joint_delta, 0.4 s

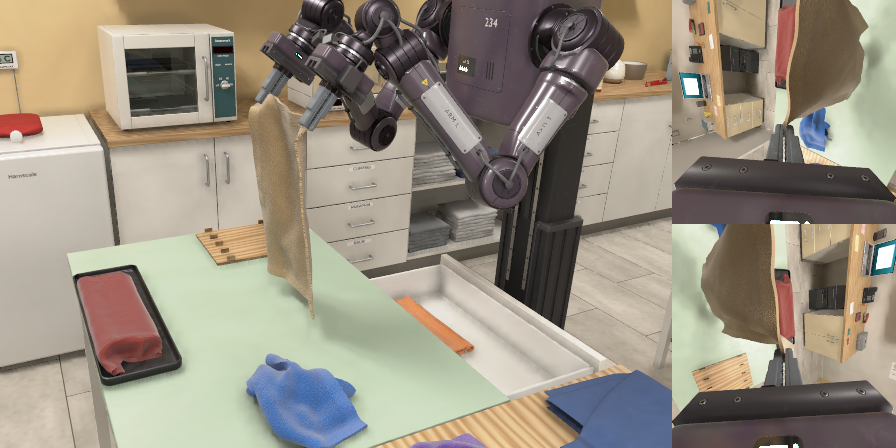R joints 33 1 -20 115 -3 -110 -68, 575 -106 1227, 61 0 -79, 79 -1 61, 3. L joints 34 3 -22 115 3 -110 -71, 575 106 1228, 61 0 -79, -79 0 -61, 3. Torso joints 856. Base. Camera 1031 1100 1482, -43 -82 -38, -89 45 2

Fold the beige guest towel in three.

R511502507442495563500501 L505497512445496571493501 B500500500
